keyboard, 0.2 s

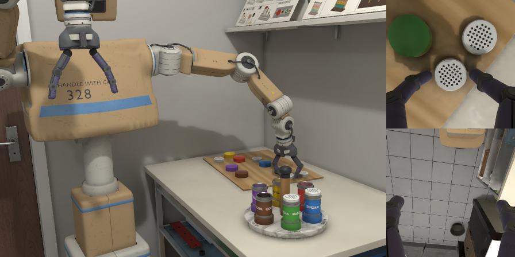R -264 99 962, 0 100 0, 88 0 48, 126, tips 0 -74 146, 0 74 147. L 365 539 1576, 16 95 25, 83 1 -55, 52, tips 0 34 146, 0 -34 147. Base. Camera 568, -1 21 98, 100 4 0

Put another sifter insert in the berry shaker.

L> a1 f4 w1 x9 thumb 0 -3 0 index 0 3 0
